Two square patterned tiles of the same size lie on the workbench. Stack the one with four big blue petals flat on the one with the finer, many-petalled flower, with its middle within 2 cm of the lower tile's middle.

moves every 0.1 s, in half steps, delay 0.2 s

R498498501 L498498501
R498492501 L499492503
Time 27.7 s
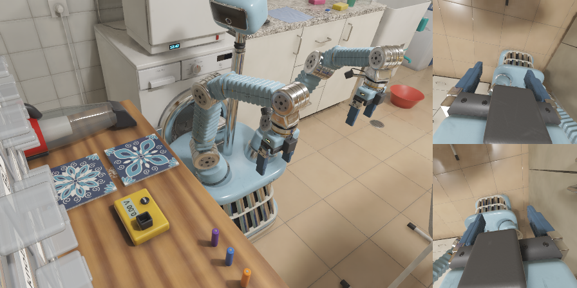C539 R552654414500600500419500442094e502624469 L634648473500600500419500442094e611628539

R498480501e502482499 L499480503e501482497
R499462503e500464500 L500462500e500464500
R499448503e502454499 L498450501e501454497
R499442503e508456498 L498442501e500456491
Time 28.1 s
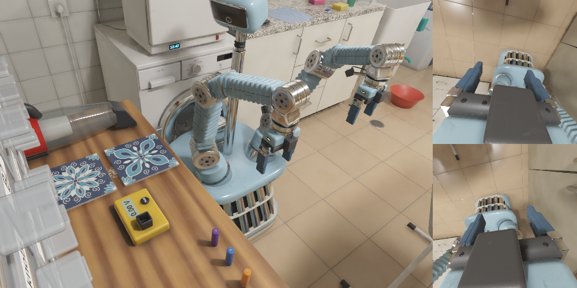C539 R552650414500600500419500442094e502621469 L634644473500600500419500442094e611624538

R500446500e506458499 L498446501e501458493
R500454500e504458500 L500452500e501458497
R498456501e503456501 L499456503e500458500
R499460503e498456501 L499460503e499456503
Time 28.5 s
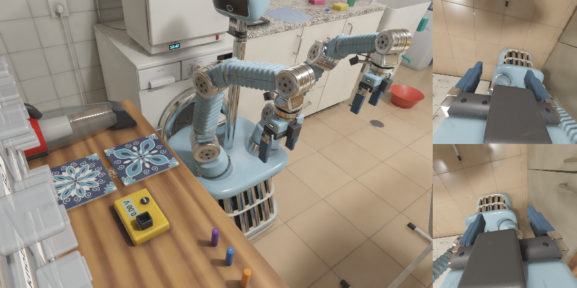C539 R552639414500600500419500442094e503612469 L634633473500600500419500442094e611615537

R499472503e494460501 L498472501e500460509
hold
hold
hold
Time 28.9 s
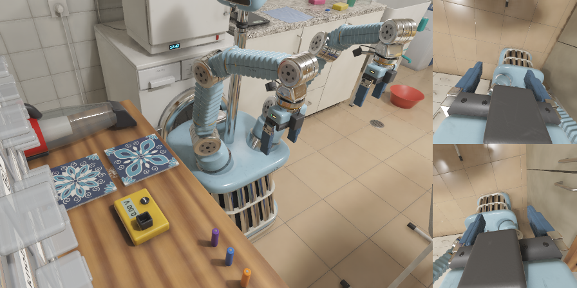C539 R552634414500600500419500442094e502604469 L634628473500600500419500442094e611607539

hold
L499496503
hold
R498498501
R495502498
R489506496501500502500e494502492
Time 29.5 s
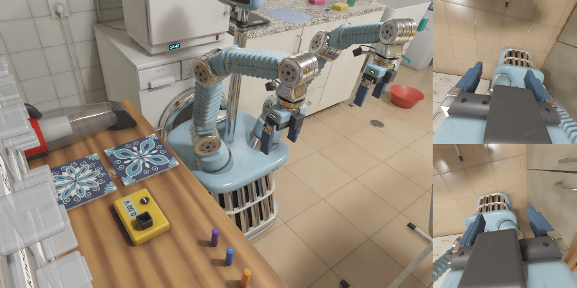C539 R552634414500600500419500442094e502604469 L634628473500600500419500442094e611608539

R484510494504500505500e491504486
R479514492504498505500e488504484
R471518489504498505500e481504482
R464518490503498507500e474506481
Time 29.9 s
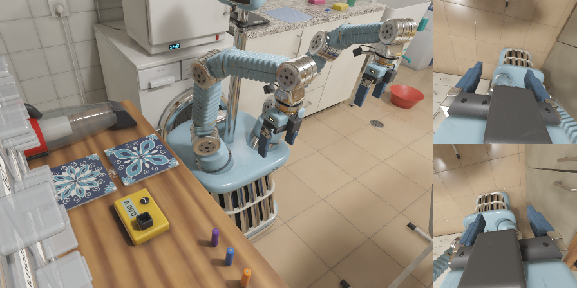C539 R549637412497600502419499441094e500605467 L634628473500600500419500442094e611608539

R458518491503498507500e472506482
R454516491502498508500e466506485
R450512492500498509500e462506489
R447506496497498508500e461504496
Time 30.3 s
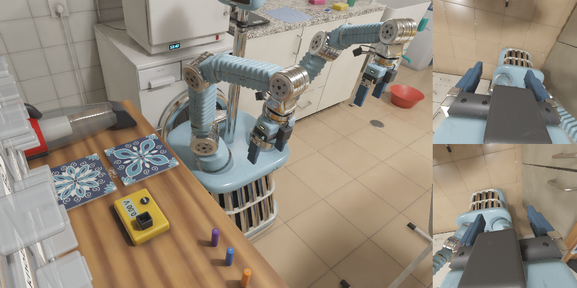C539 R541641410492600505420497440094e493606463 L634628473500600500419500442094e611608539

R443500500493498510500e458504504
R442494503490498511500
R441490505488498512500
R445484510484498512500
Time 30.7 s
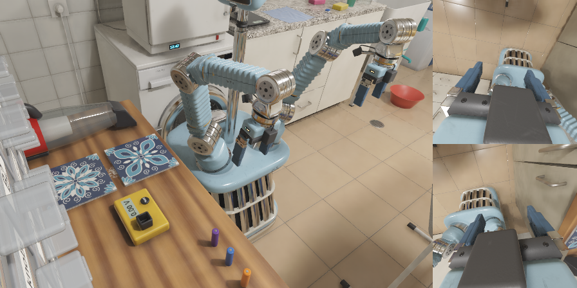C539 R529642409485599500421488439094e484607464 L634628473500600500419500442094e611608539

R447478514481498516500e468500535
R450474516480500518500e480496542
R449470519477502522500e485494549
R456466525475500523500e489494552
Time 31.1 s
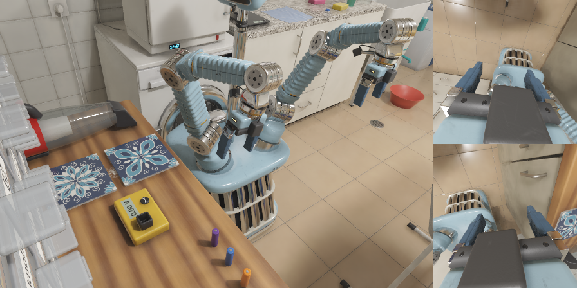C539 R519639411476596489424474441094e477607470 L634628473500600500419500442094e611608538

R469468523477500522500e497494546
R477472522479502521500e503494540
R482474519481502522500e506494537
R487476519482500519500e511494533
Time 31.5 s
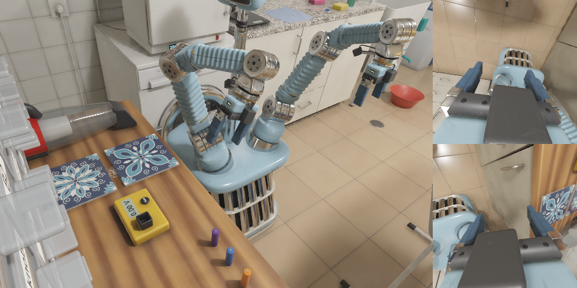C539 R511633416461588473429453448094e475606480 L634628473500600500419500442094e611608538

R492478515486500518500e511496528
R493482514489502514500e510498522
R496486511492502511500e509498514
R497490508494500507500e504498509
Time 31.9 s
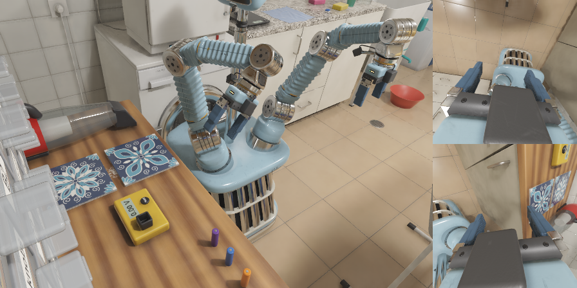C539 R509629419450579464436439454094e478605486 L634628473500600500419500442094e611608538

Re503498505
hold
hold
hold
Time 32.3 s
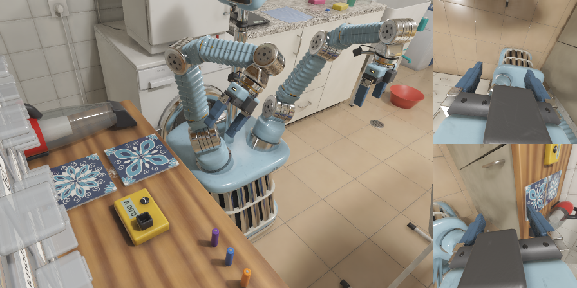C539 R509628420448577463438436455094e478605488 L634628473500600500419500442094e611608539

hold
R499496503
hold
R499496503
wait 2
R473502495
R446508488
R421514482501500497500
R408518477
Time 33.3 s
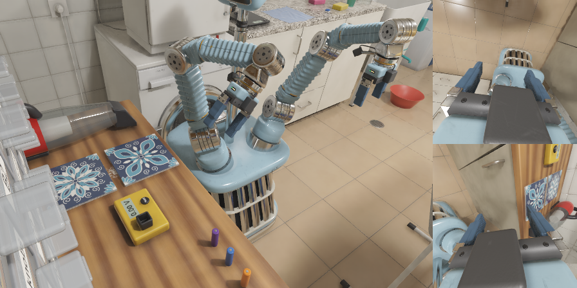C539 R506629419448577463438436455094e477605492 L634628473500600500419500442094e611608539

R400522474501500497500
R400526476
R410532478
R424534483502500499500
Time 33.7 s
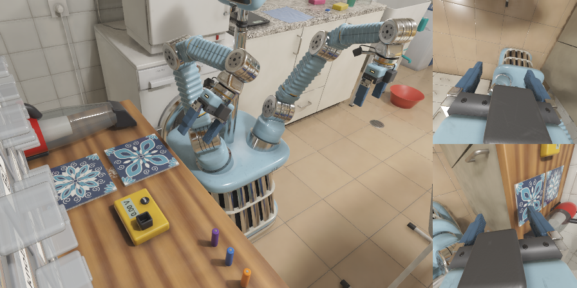C539 R487634414449578464436438455094e473607501 L634628473500600500419500442094e611608538

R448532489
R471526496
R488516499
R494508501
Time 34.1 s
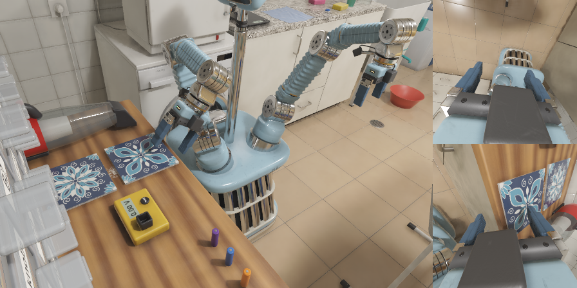C539 R473641410450579465436439454094e472608504 L634628473500600500419500442094e611608538

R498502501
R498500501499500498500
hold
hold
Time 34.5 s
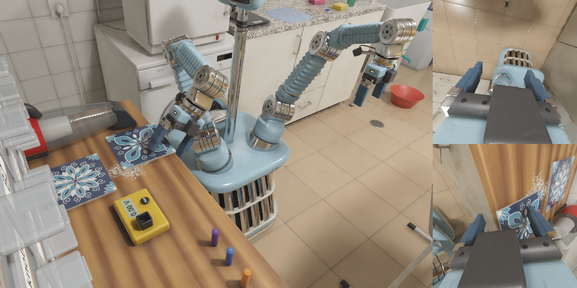C539 R472643410450579464436438454094e472608504 L634628473500600500419500442094e611608538

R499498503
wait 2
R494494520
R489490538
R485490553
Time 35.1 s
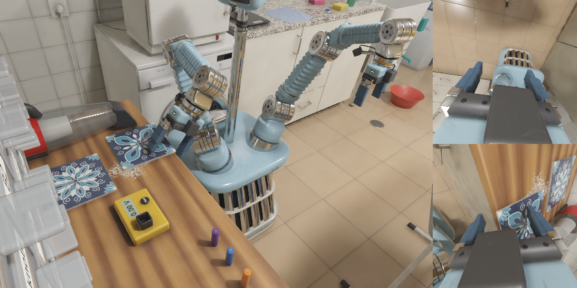C539 R472643410450579464436439454094e471609505 L634628473500600500419500442094e611608538

R486492555
R489498543
R492502526
R496504515
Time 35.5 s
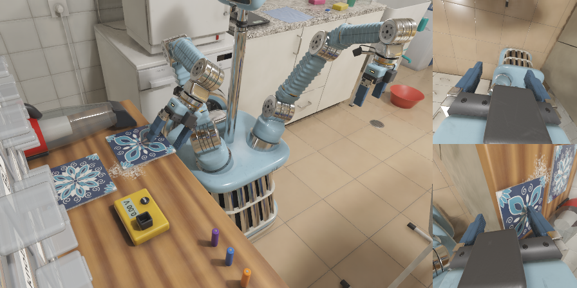C539 R469642421450579464436438454094e470612515 L634628473500600500419500442094e611608538

R498502510
R499500507
hold
hold
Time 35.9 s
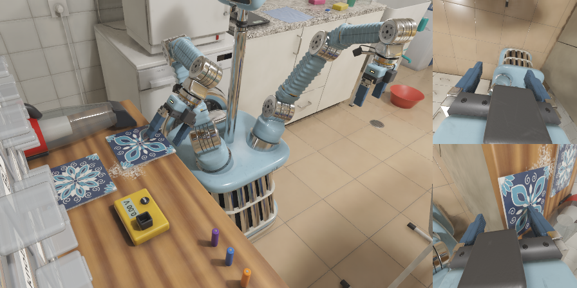C539 R469643423450579464436439454094e469613517 L634628473500600500419500442094e611608538

hold
R499508503
R497518504
R497520504
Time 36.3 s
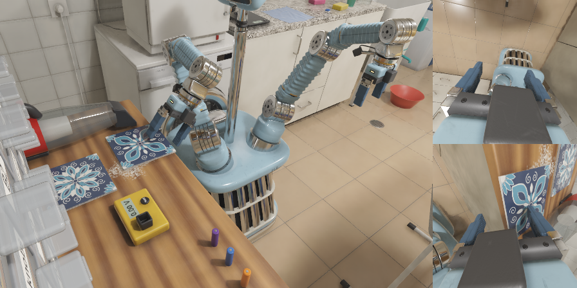C539 R469644423450579464436439454094e469613517 L634628473500600500419500442094e611608538

R499514503
R507508506
R515508513
R525506519
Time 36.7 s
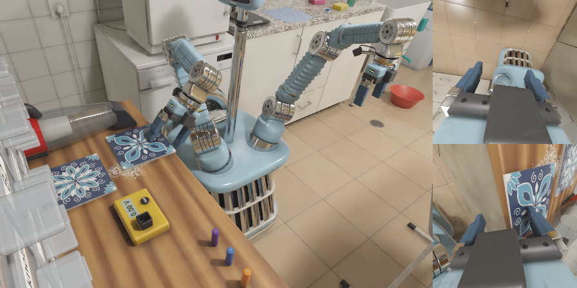C539 R469646424449578463436437455094e469613519 L634628473500600500419500442094e611608538

R527506520
R525506519
R519506518
R511506510
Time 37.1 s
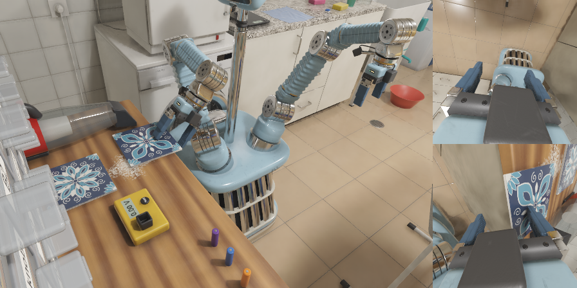C539 R473647427449577463437437455094e470614520 L634628473500600500419500442094e611608538

hold
R504506503
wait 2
R499494498494500507494
R494480496489500518483
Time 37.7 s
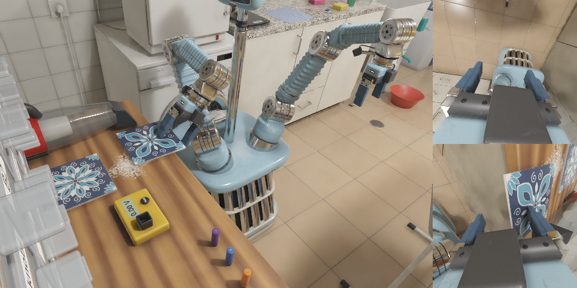C539 R475647428449577463437437455094e470614521 L634628473500600500419500442094e611608538

R490474493483502525500
R488476492481502526486
R486482489481502526500
R484482490480502527482
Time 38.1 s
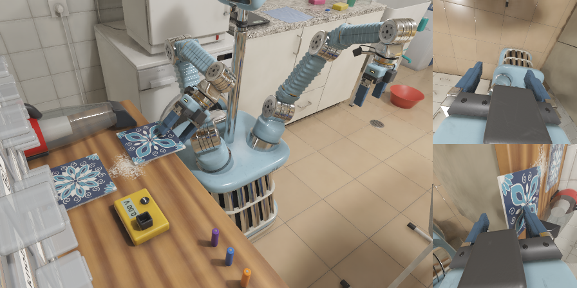C539 R473643427437564456448423463064e472614522 L634628473500600500419500442094e611608538

R486484489480500527500
R484482490481500526489
R490474493490502516500
R496466500495502504489
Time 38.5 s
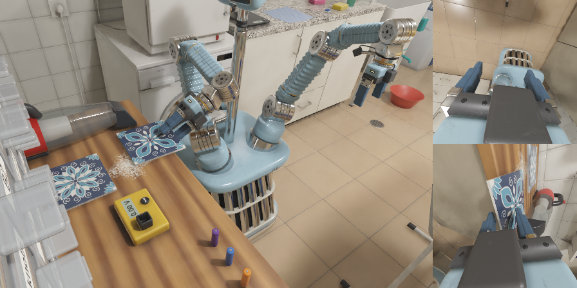C539 R470640424426543449464410475038e476614524 L634628473500600500419500442094e611608538

R498460501
R496456500500500500490
R494454496
R491458495
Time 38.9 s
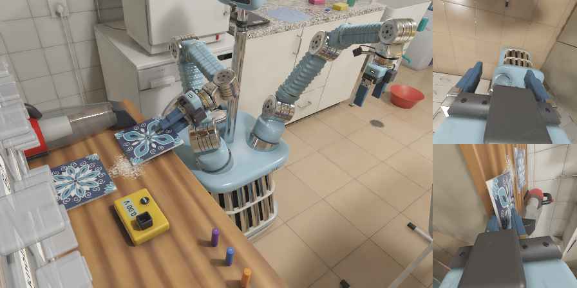C539 R469632424424541449466409477017e476613524 L634628473500600500419500442094e611608538

R493472499
hold
hold
R498498501498500501483
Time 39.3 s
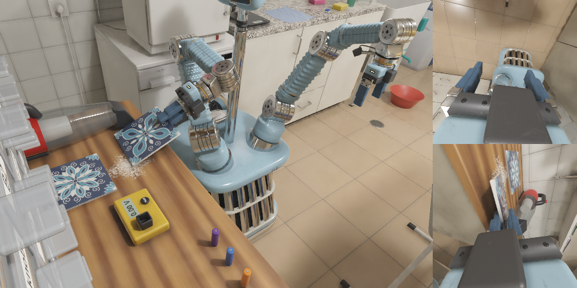C539 R468627423424541449466409477018e476613523 L634628473500600500419500442094e611608538

hold
hold
hold
R499494503
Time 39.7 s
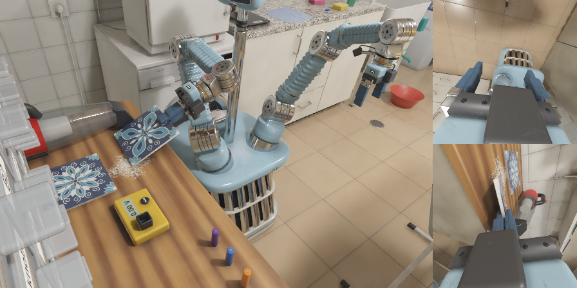C539 R468627423424541449466409477007e476613523 L634628473500600500419500442094e611608538

R499484503
R498472501
R494460496
R488456492
R485466492
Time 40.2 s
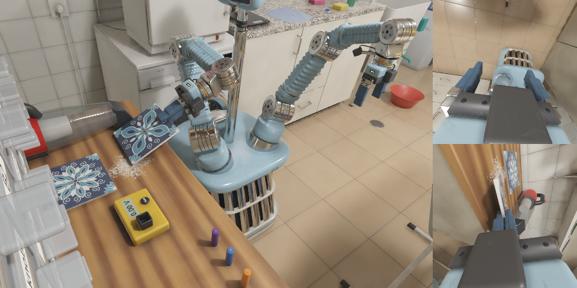C539 R468624423424541449466409477007e476613522 L634628473500600500419500442094e611608538

R487480495
R493490499
hold
hold
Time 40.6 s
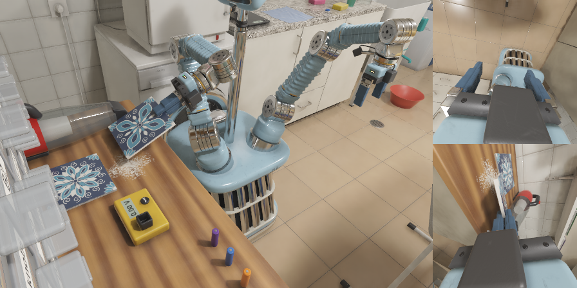C539 R465618421424541449466409477007e476612521 L634628473500600500419500442094e611608538

R488492484
R473490462500498500500
R455490437
R444492422500498500500
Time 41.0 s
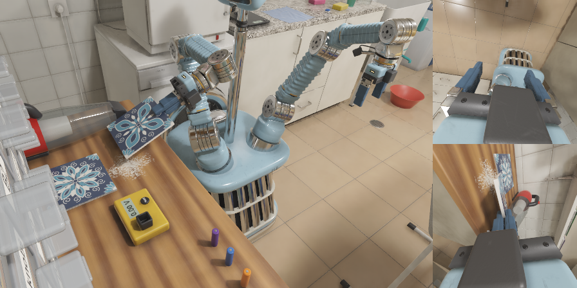C539 R464618419424541449466409477007e476611518 L634628473500600500419500442094e611608538

R437494417500498500500
R434496416502498499500
R431502418
R429506423499498498500
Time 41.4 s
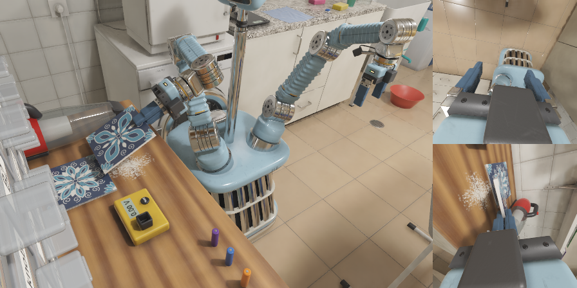C539 R452617402426543448465410475007e475608506 L634628473500600500419500442094e611608538

R431510433499498498500
R439510445
R455508461
R474504477
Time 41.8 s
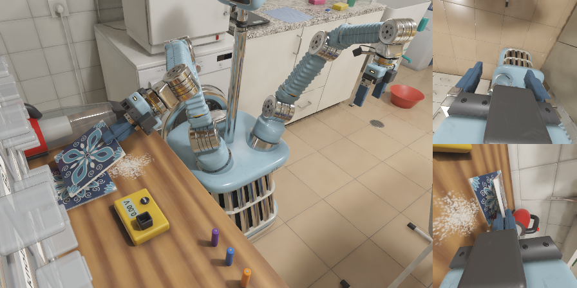C539 R438620386428545448463411474007e474606494 L634628473500600500419500442094e611608539

R486500489500498500500
R491500495
R496496500498500501500
R498496501
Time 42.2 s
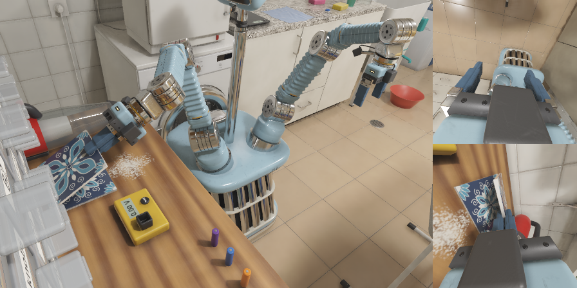C539 R432622381428546448463411473007e473606491 L634628473500600500419500442094e611608539

hold
hold
hold
hold
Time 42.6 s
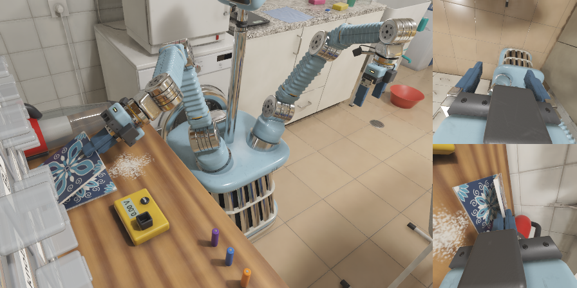C539 R432622381428546448463411473007e473606491 L634628473500600500419500442094e611608538

hold
R502492504
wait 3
R499502503
R499510503
R499510503
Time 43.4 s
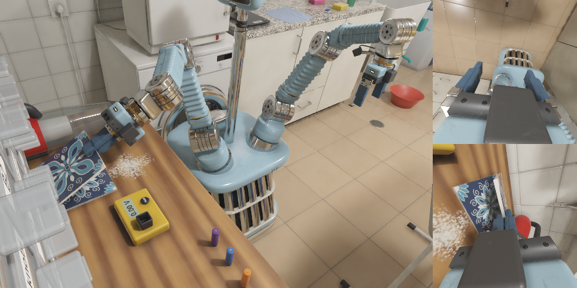C539 R432622381428546448463411473007e473606491 L634628473500600500419500442094e611608538

R499506503500500500517
hold
R499500503
hold
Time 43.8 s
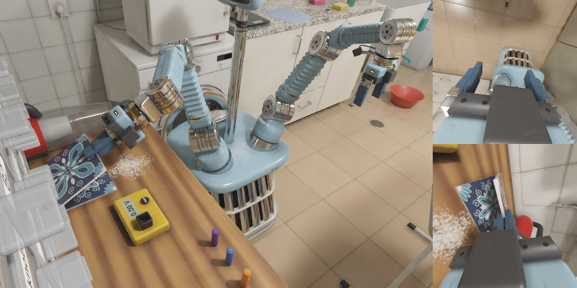C539 R432624381428546448463411473015e473606491 L634628473500600500419500442094e611608538

R499500503502500499504
R505510506508500489500
R512524512515500480500
R518530514517500475500
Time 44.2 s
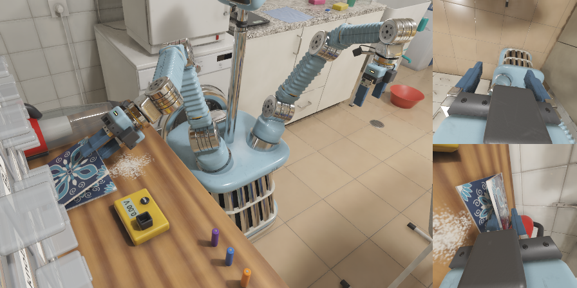C539 R432625381428547448462412472028e473606491 L634628473500600500419500442094e611608538

R520530515517500475500
R517524512516500477500
R511518510514500482500
R509512509508500489500
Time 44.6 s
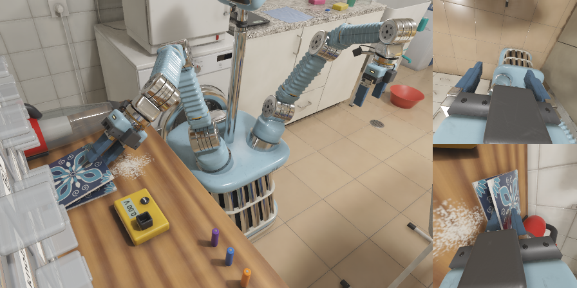C539 R435631384438564455448423462028e472606489 L634628473500600500419500442094e611608538

R506508508
R505506506
R504504505
R505500506
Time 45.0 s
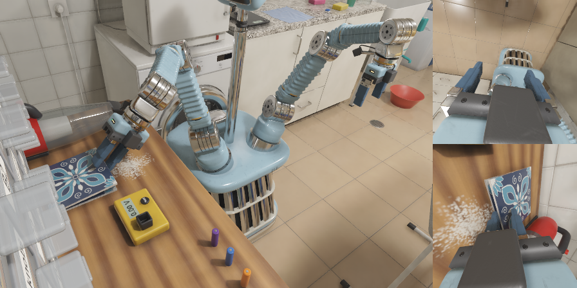C539 R437635385442571459443429459028e472606488 L634628473500600500419500442094e611608538

R506496508
R505496506
hold
hold
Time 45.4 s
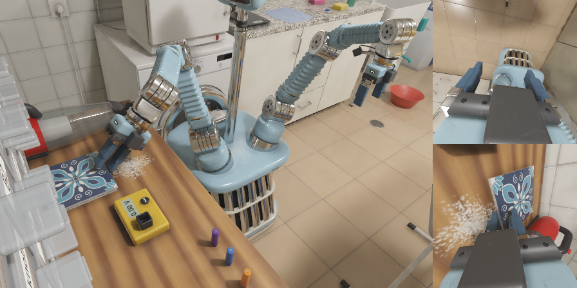C539 R438635386442570458443429459028e472606489 L634628473500600500419500442094e611608538

hold
hold
R509486509
R518472516500500500522
R531456523
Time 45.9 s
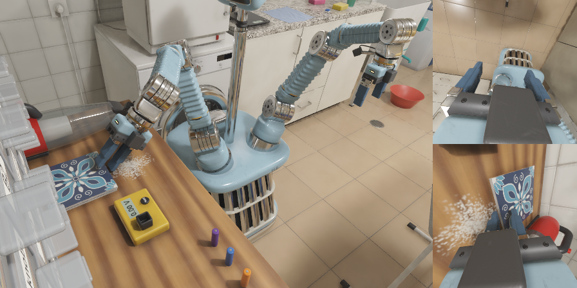C539 R439635386442570459443429459028e472606490 L634628473500600500419500442094e611608538

R537446527500500500538
R536444530
R530448526500500500531
R522460519
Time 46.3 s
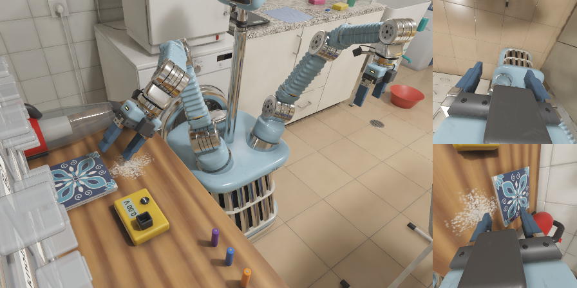C539 R446625391442570458443429459073e472606492 L634628473500600500419500442094e611608538

R517470512
R508484507
hold
hold
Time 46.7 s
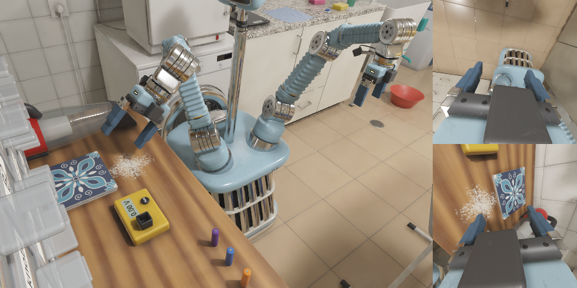C539 R450619394442570458443429458094e473606492 L634628473500600500419500442094e611608538

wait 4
R500496500
hold
hold
hold
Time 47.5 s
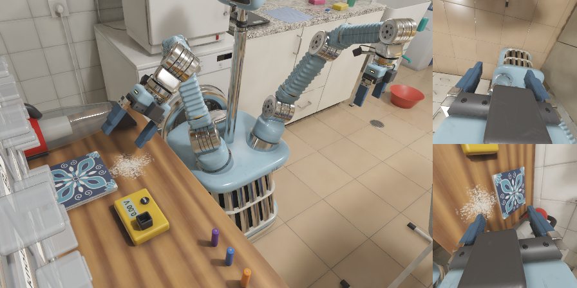C539 R450619394442570459443429458094e473606492 L634628473500600500419500442094e611608538

hold
R499498503
hold
hold
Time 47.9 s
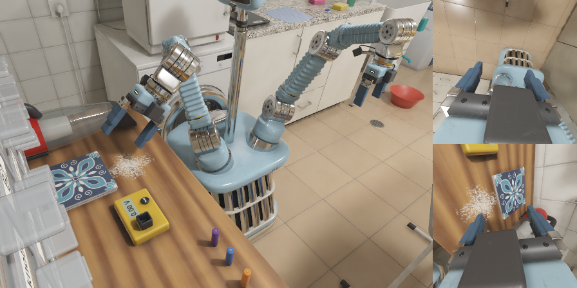C539 R450619394442570458443429459094e473606492 L634628473500600500419500442094e611608538

hold
hold
hold
hold
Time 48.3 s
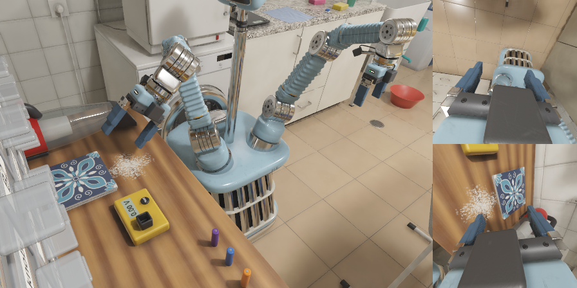C539 R450619394442570458443429459094e473606492 L634628473500600500419500442094e611608538

done
